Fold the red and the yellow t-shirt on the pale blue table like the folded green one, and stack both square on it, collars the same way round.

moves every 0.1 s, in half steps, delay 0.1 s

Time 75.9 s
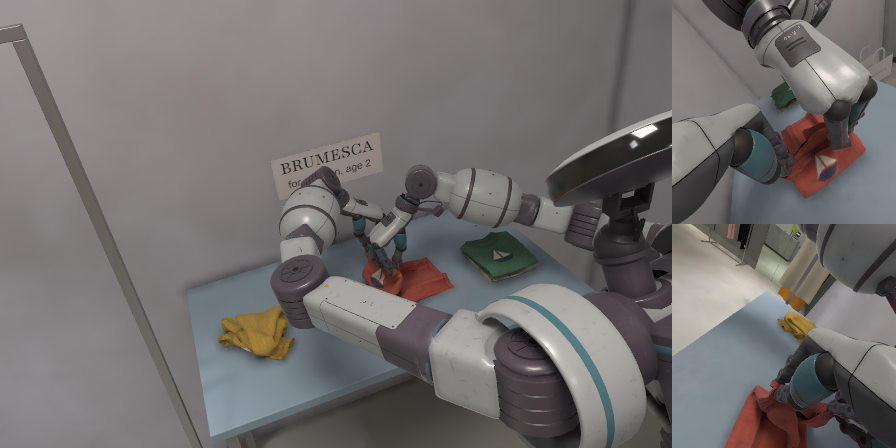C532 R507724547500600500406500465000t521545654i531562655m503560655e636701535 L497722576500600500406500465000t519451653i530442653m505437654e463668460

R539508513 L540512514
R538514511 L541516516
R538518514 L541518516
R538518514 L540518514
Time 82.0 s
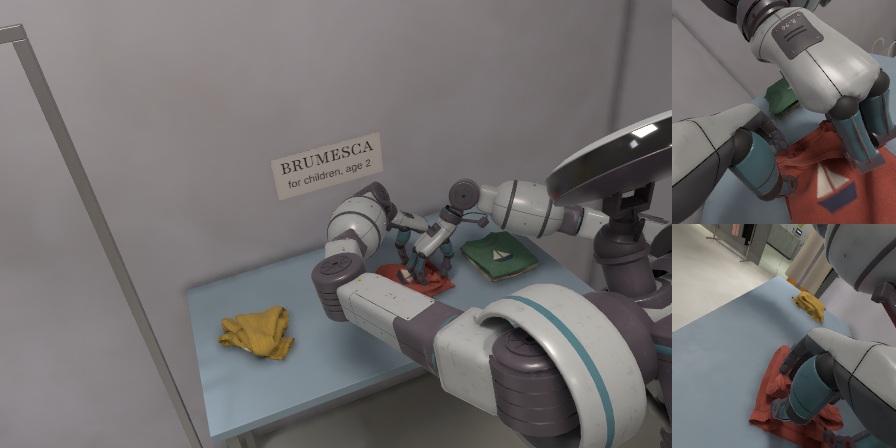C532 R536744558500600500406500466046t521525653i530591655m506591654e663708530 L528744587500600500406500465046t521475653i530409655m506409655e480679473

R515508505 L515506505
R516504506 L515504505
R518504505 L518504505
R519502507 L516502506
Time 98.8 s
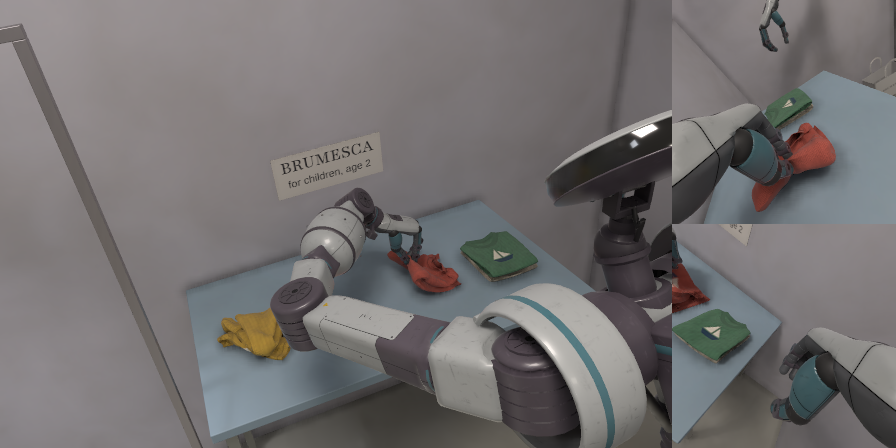C532 R656706573500600500456500590046t521525653i530591655m506591654e754636474 L523732570513599504407513466000t522453654i532435655m506437653e461678455

hold
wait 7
L503496501
L507490503502500499500
L513480506
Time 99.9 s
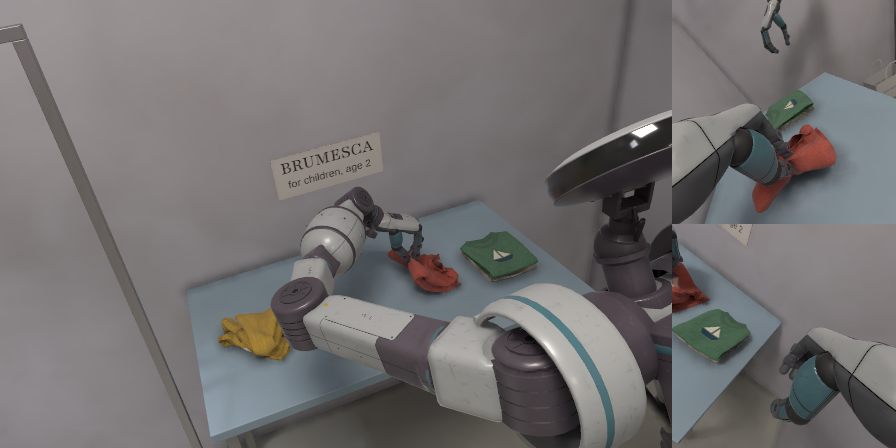C532 R656706573500600500456500590046t521525653i530591655m506591654e754636474 L523731570513599504407514466000t522453654i532435655m506437653e461678455

L518472505502500496500
L522466508
L522464508501500494500e504486509
L524460511501500494500e505484511
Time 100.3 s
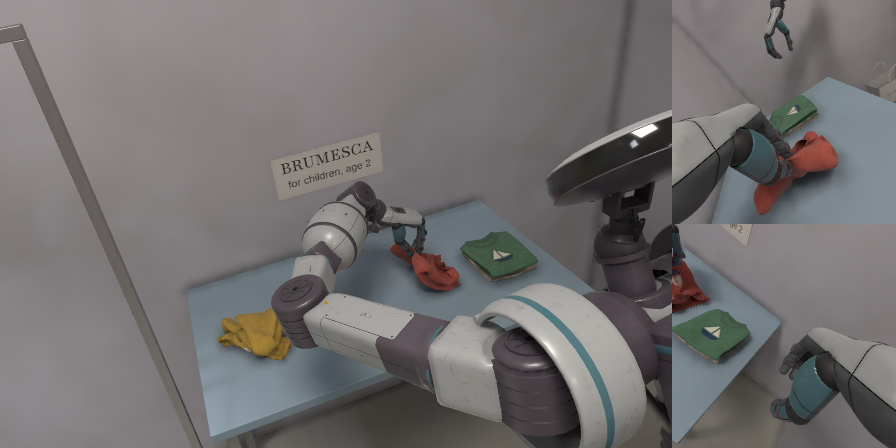C532 R656706573500600500456500590046t521525653i530591655m506591654e754636474 L527725572515599506407516466000t522453654i532435655m506437653e461677457

L523460509501500494500e505484511
L524460508501498494500
L523456509504496495500
L524456508502492496500
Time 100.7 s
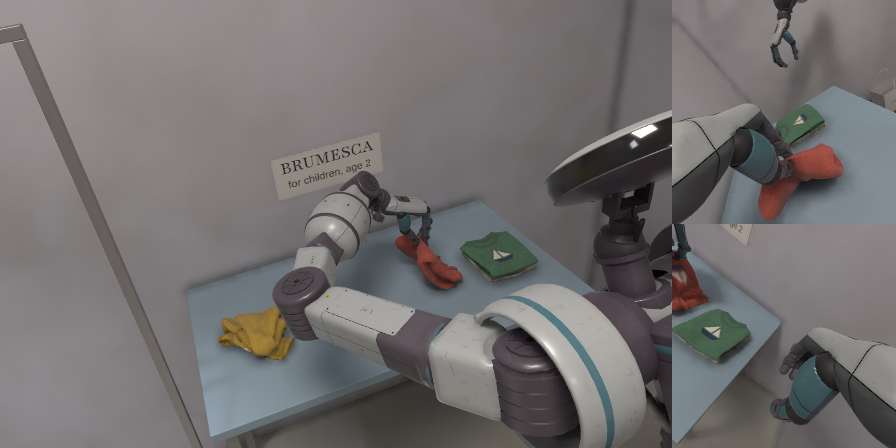C532 R656706573500600500456500590046t521525653i530591655m506591654e754636474 L532717574519598507408520465000t522453654i532435655m506437653e462674458

L524452508502490496500
L523452506501488494500
L522456508502488496500e494478499
L523464509502488496500e494478499
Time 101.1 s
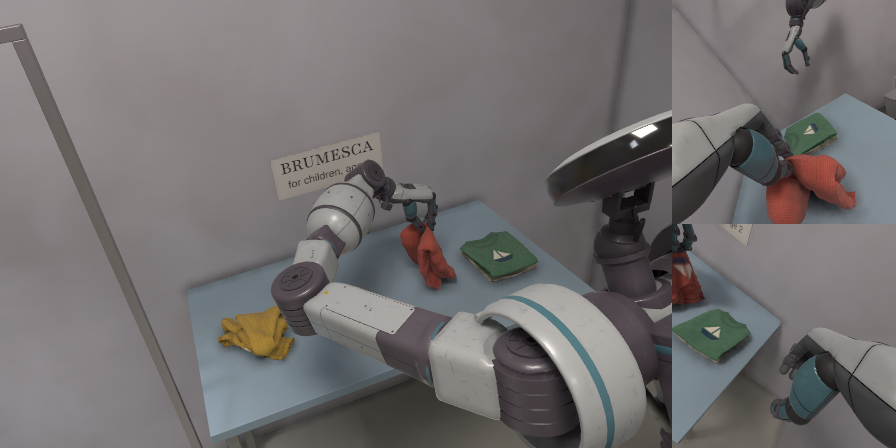C532 R656706573500600500456500590046t521525653i530591655m506591654e754636474 L537707575521597510412523459000t522453654i532435655m506437653e461670458

L523472509502488496500
L524486508502484496500
L524488511502480499500
L525494513502478499500
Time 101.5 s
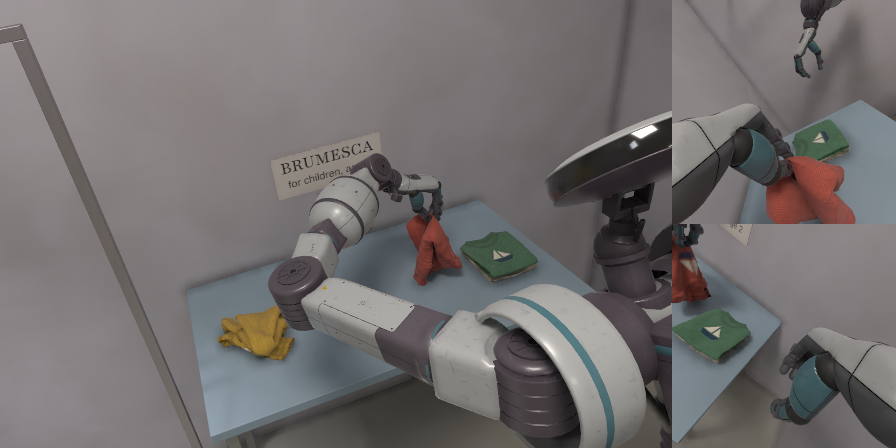C532 R656706573500600500456500590046t521525653i530591655m506591654e754637473 L541702577522597513417526451000t522453654i532435655m506437653e461667458

L525494513502476499500
L523496514502476499500
L524494515500476500500e500464504
L524496515500476500500
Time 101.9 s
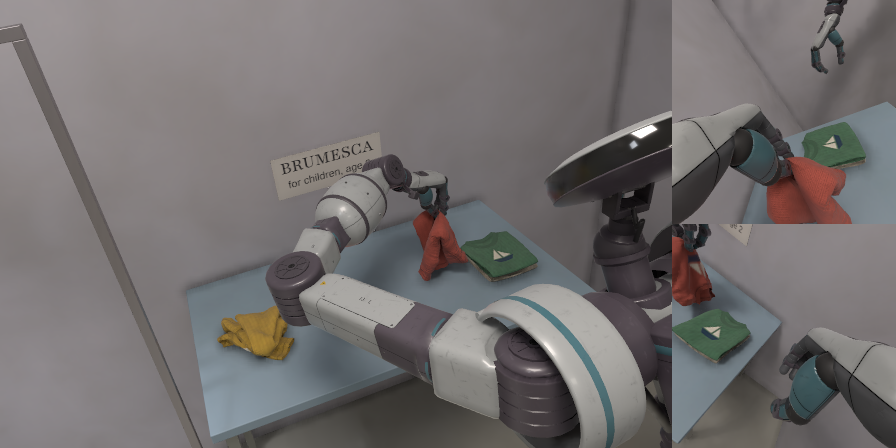C532 R656706573500600500456500590046t521525653i530591655m506591654e754637474 L546701580520597517426526438000t522453653i532435655m506437653e460662459

L524496515501476502500
L524498515501476502500
L521496515502478499500
L514498510502486499500
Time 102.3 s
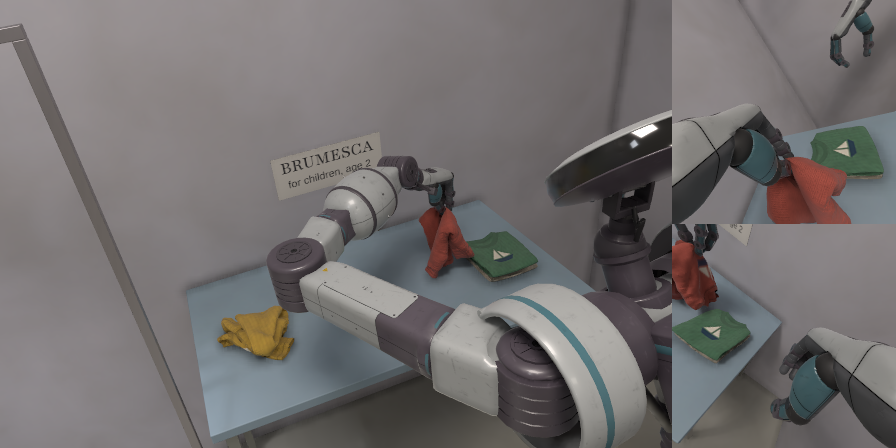C532 R656706573500600500456500590046t521525653i530591655m506591654e754636474 L551701584517597520438526426000t522453653i532435655m506437653e462655461

hold
hold
L499500498
hold
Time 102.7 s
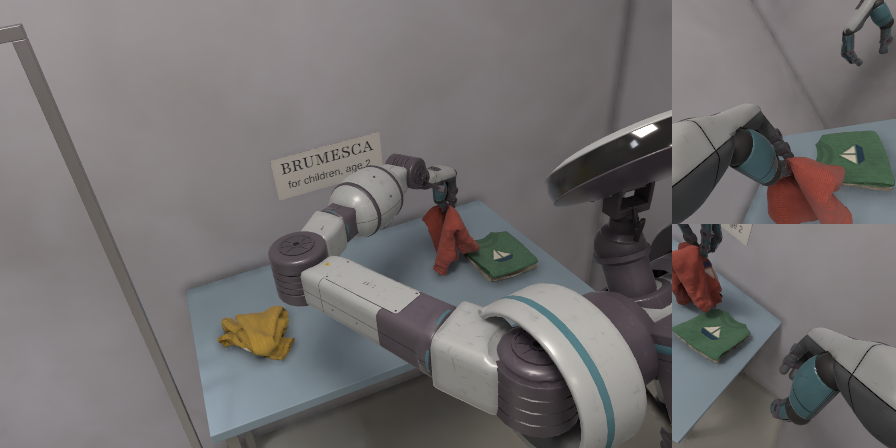C532 R656706573500600500456500590046t521525653i530591655m506591654e754636474 L552701585516596521441526424000t522453653i532435655m506437653e462655461

hold
hold
hold
hold
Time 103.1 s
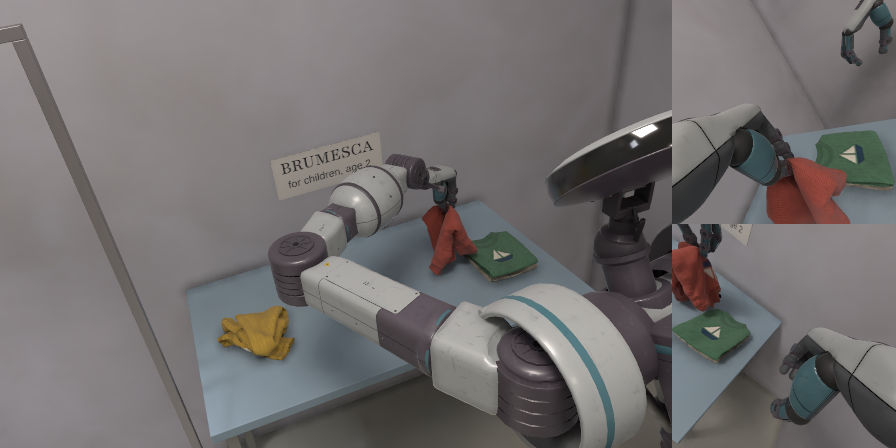C532 R656706573500600500456500590046t521525653i530591655m506591654e754636474 L552700585516596521441526424000t522453653i532435655m506437653e462655461

L509500506500490500500
L519498514498480501500e514468515
L527496516500476500500e520464520
Re502506499 L527494516501476502500
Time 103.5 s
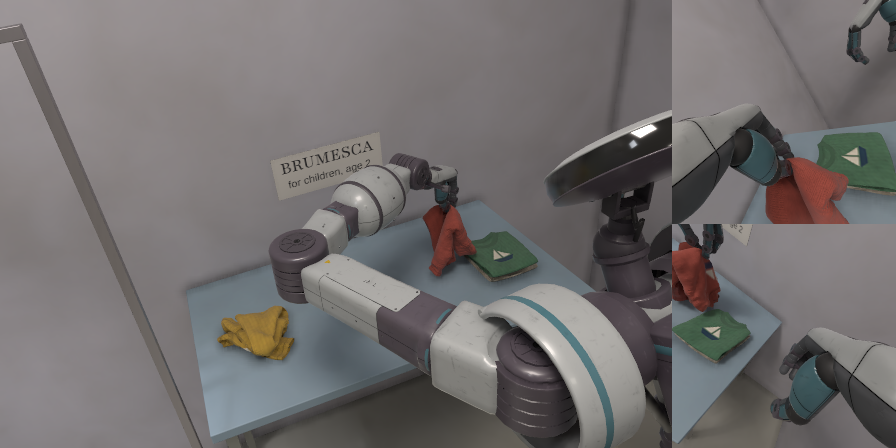C532 R656706573500600500456500590046t521525653i530591655m506591654e754636474 L554700586514597521448526419000t522453653i532435655m506437653e464650463

L524500515501476502500
L523502514500476500500
L525496513500476500500
L525498513500476500500e523496521
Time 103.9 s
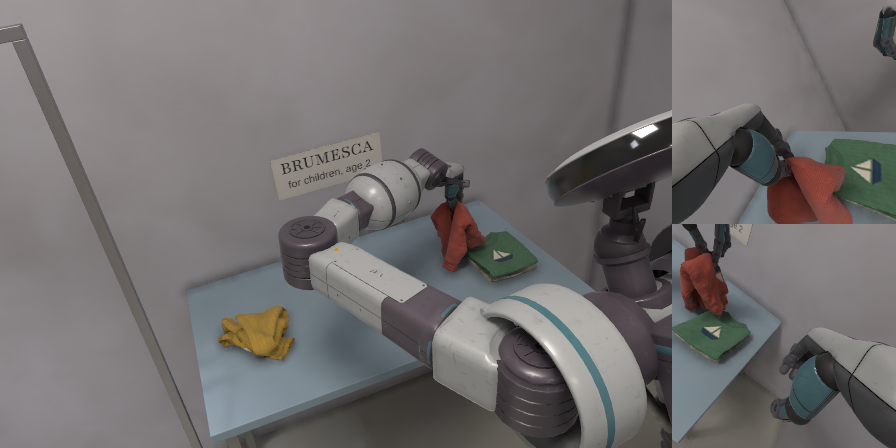C532 R656706573500600500456500590046t521525653i530591655m506591654e754637474 L559700589511597523462526411000t522453653i532435655m506437653e468649467

L528498513501476502500e528496525
L526500511501476502500e527500523
L528500510501476502500e531504525
L525502510501476502500e530502524
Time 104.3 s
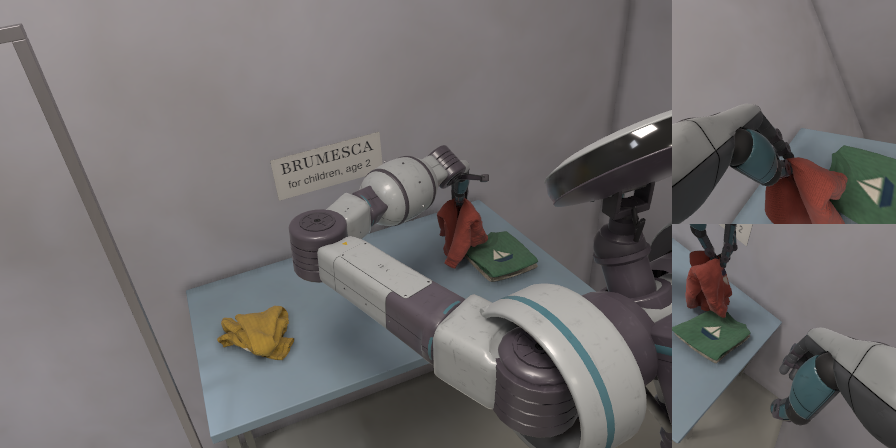C532 R656706573500600500456500590046t521525653i530591655m506591654e754637474 L564700592506597525478526406000t521453653i532435655m506437653e474649472

L525500513501476502500
L525502513500476500500
L526502511500476500500
L526502511501476502500
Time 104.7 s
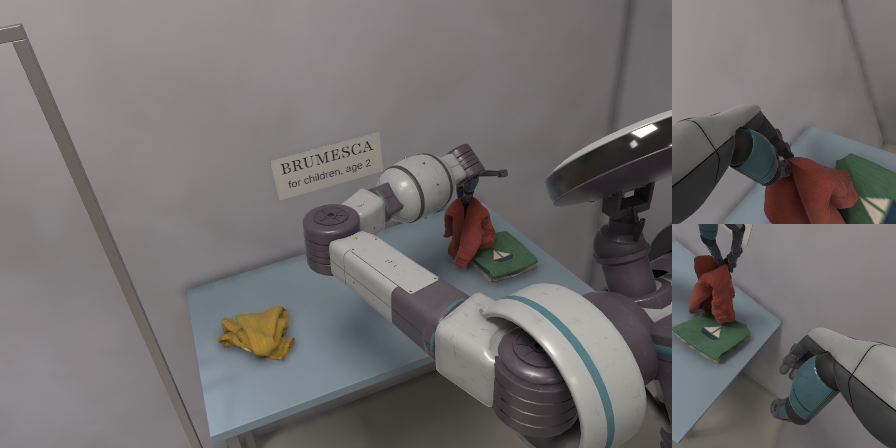C532 R656706573500600500456500590046t521525653i530591655m506591654e754637474 L569700594502597526494526404000t521453653i532435655m506437653e481650477

L526502511501476502500
L526502511501476502500e545496528
L525504510500476500500e547494529
L525504510500476500500
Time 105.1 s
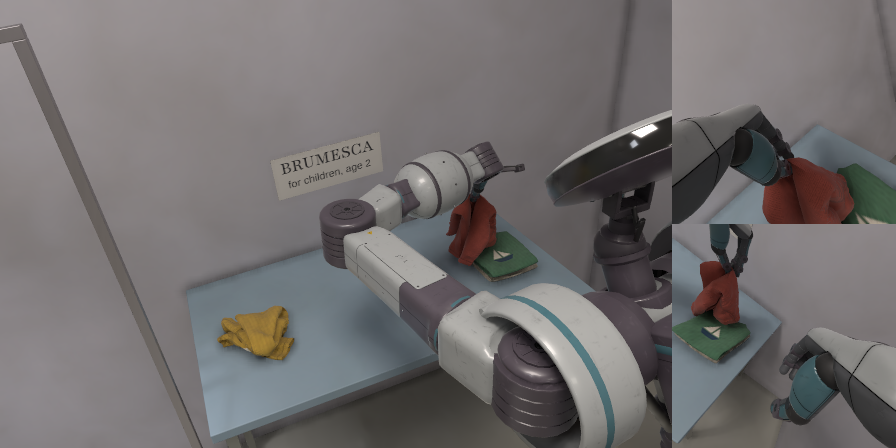C532 R656706573500600500456500590046t521525653i530591655m506591654e754637474 L574701597498597526510526404000t521453653i532435655m506437653e490650483

L525504513501476502500
R500500500 L525506510499476503500
L524504511499478503500
L523502509500480500500
